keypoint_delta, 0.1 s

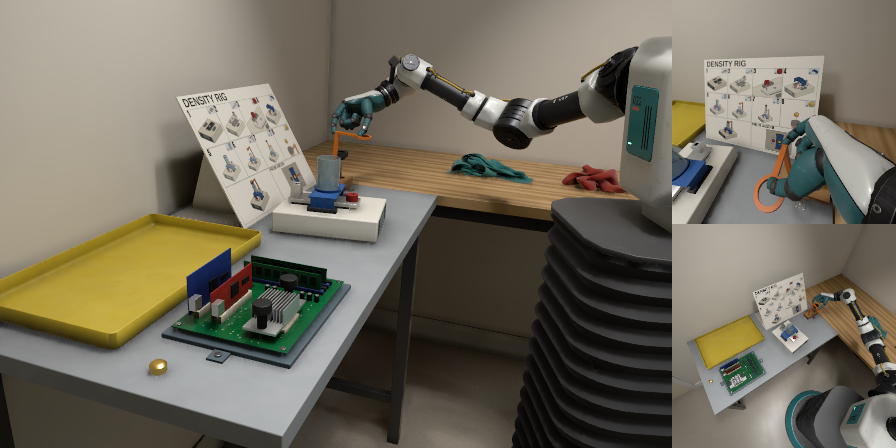R 38 232 1383, -27 74 -62, -94 -6 33, 35, tips 15 13 124, 15 81 126, 7 45 63, -10 41 57, -21 40 51. Base. Camera 396, 1 33 94, 100 -4 0

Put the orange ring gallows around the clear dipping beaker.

R499498494485499505514501495t501518498i502482498m500500500r500500500l500501500 B500500500
